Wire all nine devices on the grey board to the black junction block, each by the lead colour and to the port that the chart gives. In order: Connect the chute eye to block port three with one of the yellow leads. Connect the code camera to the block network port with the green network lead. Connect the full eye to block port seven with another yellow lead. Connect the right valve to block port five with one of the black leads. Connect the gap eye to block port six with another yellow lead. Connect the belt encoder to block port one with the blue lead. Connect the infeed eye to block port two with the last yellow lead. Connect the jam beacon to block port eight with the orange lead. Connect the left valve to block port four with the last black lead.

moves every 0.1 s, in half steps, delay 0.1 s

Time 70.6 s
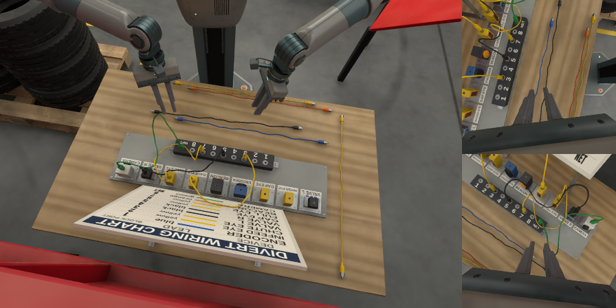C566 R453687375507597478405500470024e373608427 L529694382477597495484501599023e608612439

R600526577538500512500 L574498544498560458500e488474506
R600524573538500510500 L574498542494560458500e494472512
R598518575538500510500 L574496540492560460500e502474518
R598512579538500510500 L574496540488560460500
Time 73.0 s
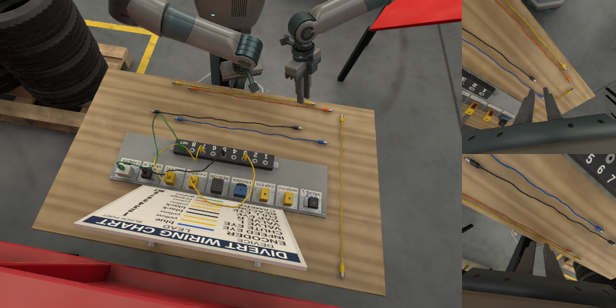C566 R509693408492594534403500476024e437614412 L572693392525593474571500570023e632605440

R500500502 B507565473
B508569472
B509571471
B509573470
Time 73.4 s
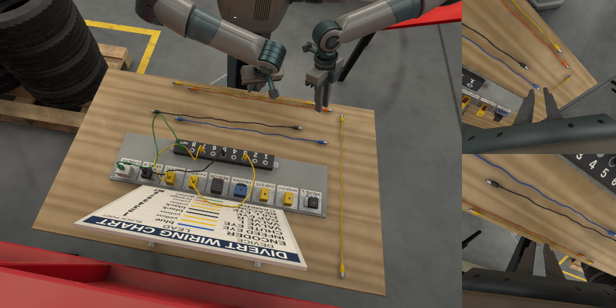C566 R528693403495594535401500484024e455614413 L590693382523593472577500564023e651605426

B509574470
B509574470
B509573470
B508571470
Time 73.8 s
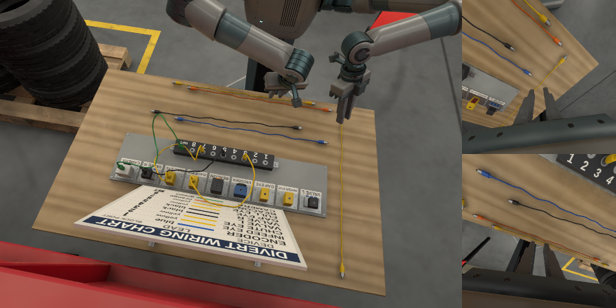C566 R548693396497594535400500493024e476614413 L607693370520593471582500557023e672605409

B508569472
B508566473
B508562475
B507556477
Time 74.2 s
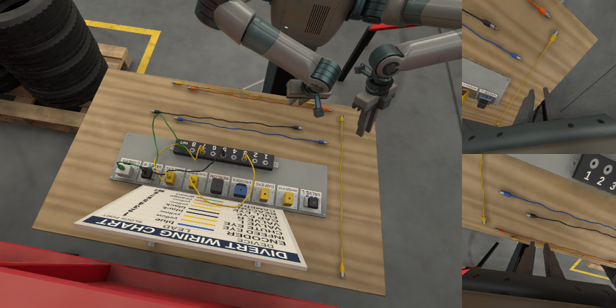C566 R566693388500594535400500501024e495614411 L623693357517593469587500550023e691605390

B506550479
B504544481
B504538484
B503531488
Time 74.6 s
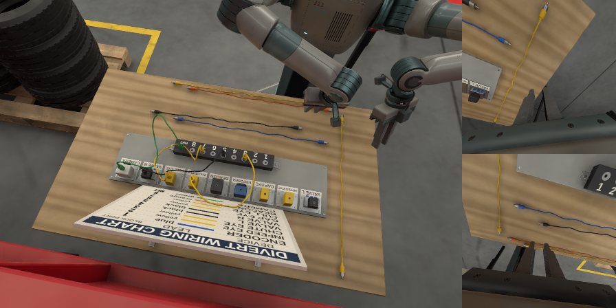C566 R578693381503594535400500507024e509614408 L633693346515593468590500545023e703605376

B502523491
B501515494
B501507497
hold
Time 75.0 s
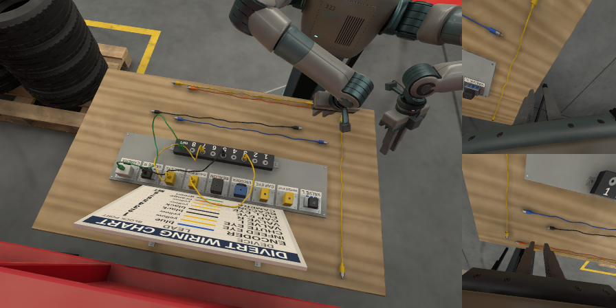C566 R585693377503594535401500510024e516614407 L638693341514594468591501542023e709605369

hold
hold
hold
hold
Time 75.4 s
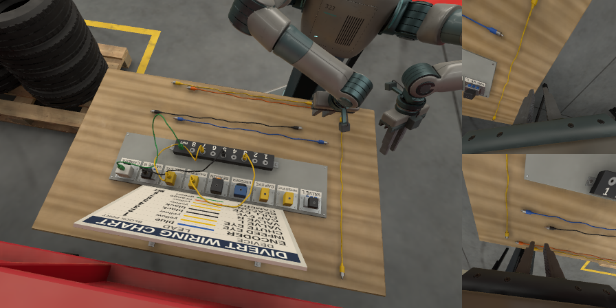C566 R584693378504594535401500510024e516614407 L638693341515593467591500542023e709605368

hold
hold
hold
R508502506502500500500 L488500478496504498500
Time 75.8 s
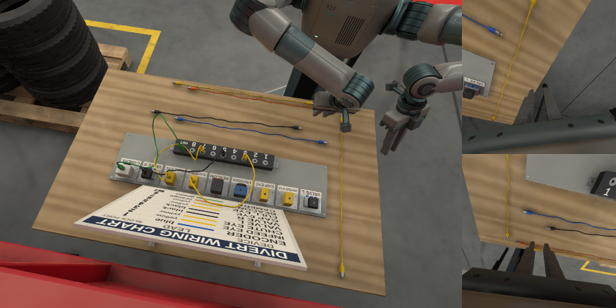C566 R584693377504594535401500510024e517614406 L638693341514593468591500542023e709605368

R520504512506500500500 L478504450494510498500
R532510520510502498500 L466510408492522496500
R538516526514506498500 L461514374492530498500e470528472
R540518530514510498500 L459518354494538498500e470534470
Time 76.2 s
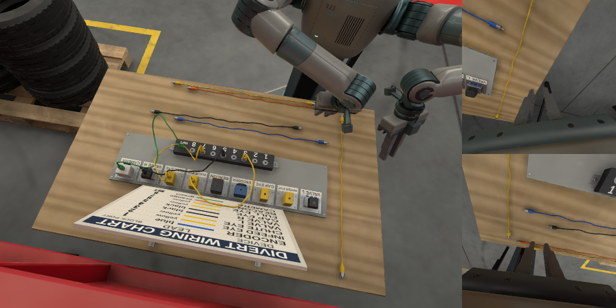C566 R587693379504593537401500511024e519615405 L636694334514593465593500537023e707606366

R542518534514510498500 L457518344494540498500e468538468
R548516534512508498500 L451516344490538498500e456540464
R554518534512504498500 L441514346486534498500e442540462
R560518530514500498500 L429514348482530500500e428540460
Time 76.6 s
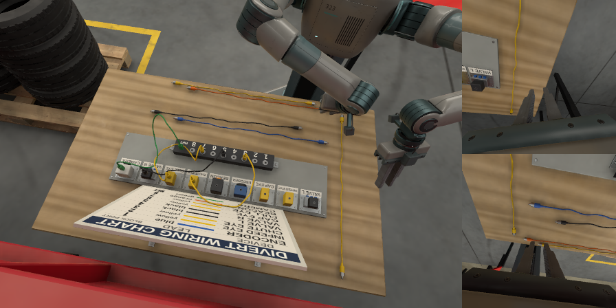C566 R594697383507589545401500516024e522618402 L629697309507591460599500517023e702612361

R564518528516498496500 L423514350478528500500e418544460
R568516526520496496500 L419514350474528500500e416548462
R570518524522496496500 L417514352470528502500e416554464
R572516522524494496500 L415512354468528502500e416558468
